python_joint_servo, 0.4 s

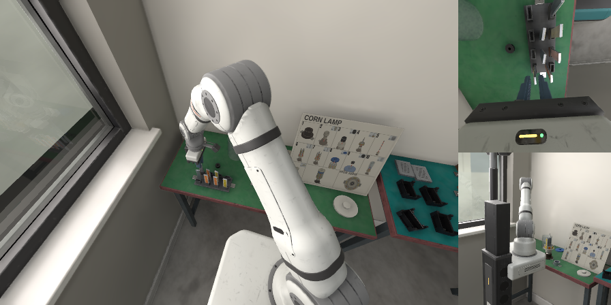R joints -52 45 99 0 36 139, 404 438 848, 0 0 -100, -100 -6 0, 16. Torso joints 524. Base. Camera -5 173 1547, 58 18 -80, 30 -95 0
arm.servo_j([-0.906, 0.786, 1.732, -0.004, 0.622, 2.419])
arm.gripper.move(0.016)
torso.move(0.524)
base.move(0.000, 0.000, 0.000)

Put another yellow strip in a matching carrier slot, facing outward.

arm.servo_j([-0.905, 0.799, 1.734, -0.004, 0.607, 2.418])
arm.gripper.move(0.000)
